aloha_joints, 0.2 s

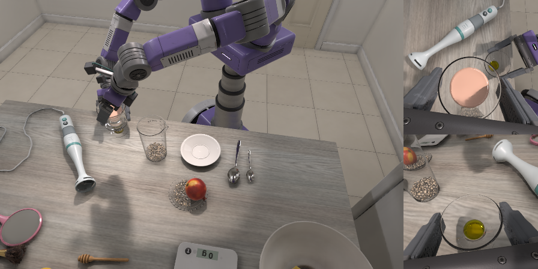R joints 1 87 -11 56 82 50 43, 633 30 64, 32 83 -46, 93 -37 0, 86. L joints 27 63 45 62 139 -51 -42, 661 149 235, 31 -42 -85, -81 -59 0, 85. Torso joints 285. Camera 788 763 799, -40 -51 -77, -80 59 2
[0.464, 1.100, 0.785, 1.089, 2.425, -0.885, -0.741, 0.91, 0.024, 1.518, -0.193, 0.975, 1.428, 0.872, 0.749, 0.91, 0.285]

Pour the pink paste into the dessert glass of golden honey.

[0.465, 1.095, 0.735, 1.249, 2.368, -0.780, -0.677, 0.80, 0.025, 1.520, -0.195, 0.971, 1.425, 0.874, 0.754, 0.83, 0.285]
